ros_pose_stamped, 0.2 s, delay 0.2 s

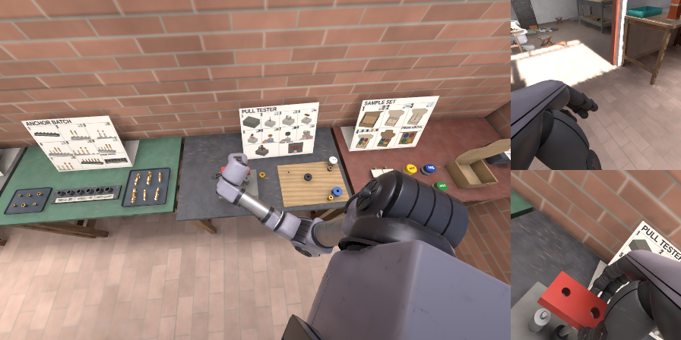R 463 -330 1003, 1 1 -100, 60 -80 -1, 38, tips 15 21 124, 23 74 125, 5 74 125, -13 74 121, -33 69 109. L 231 326 981, 50 12 -86, 35 -93 7, 96, tips 15 12 123, 26 -105 124, 5 -106 125, -16 -106 122, -40 -102 103. Base. Head -59 63. Camera 192 -54 1748, 23 -39 -89, -86 -51 0
right_pose: {position: {x: 0.4630, y: -0.3299, z: 1.0029}, orientation: {x: -0.949, y: -0.314, z: -0.005, w: 0.005}}
right_gripper: {position: 0.0376}
right_thumb: {thumb_x: 0.0149, thumb_y: 0.0212, thumb_z: 0.1241}
right_index: {index_x: 0.0229, index_y: 0.0737, index_z: 0.1252}
right_middle: {middle_x: 0.0050, middle_y: 0.0739, middle_z: 0.1250}
right_ring: {ring_x: -0.0132, ring_y: 0.0737, ring_z: 0.1214}
right_little: {little_x: -0.0326, little_y: 0.0685, little_z: 0.1094}
left_pose: {position: {x: 0.2311, y: 0.3263, z: 0.9808}, orientation: {x: -0.947, y: -0.180, z: -0.268, w: 0.013}}
left_gripper: {position: 0.0960}
left_thumb: {thumb_x: 0.0150, thumb_y: 0.0120, thumb_z: 0.1231}
left_index: {index_x: 0.0259, index_y: -0.1054, index_z: 0.1244}
left_middle: {middle_x: 0.0050, middle_y: -0.1062, middle_z: 0.1253}
left_ring: {ring_x: -0.0161, ring_y: -0.1064, ring_z: 0.1217}
left_little: {little_x: -0.0397, little_y: -0.1020, little_z: 0.1032}
base: {forward: 0.0000, left: 0.0000, turn_left: 0.000}
head: {pan: -1.032, tilt: 1.102}

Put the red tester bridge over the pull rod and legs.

right_pose: {position: {x: 0.4633, y: -0.3280, z: 0.9862}, orientation: {x: -0.949, y: -0.314, z: -0.006, w: 0.001}}
right_gripper: {position: 0.0231}
right_thumb: {thumb_x: 0.0192, thumb_y: 0.0617, thumb_z: 0.1077}
right_index: {index_x: 0.0209, index_y: 0.0497, index_z: 0.1182}
right_middle: {middle_x: 0.0050, middle_y: 0.0605, middle_z: 0.1209}
right_ring: {ring_x: -0.0132, ring_y: 0.0668, ring_z: 0.1198}
right_little: {little_x: -0.0329, little_y: 0.0688, little_z: 0.1094}
left_pose: {position: {x: 0.2312, y: 0.3266, z: 0.9807}, orientation: {x: -0.947, y: -0.180, z: -0.268, w: 0.013}}
base: {forward: -0.0001, left: 0.0000, turn_left: 0.000}
head: {pan: -1.030, tilt: 1.102}
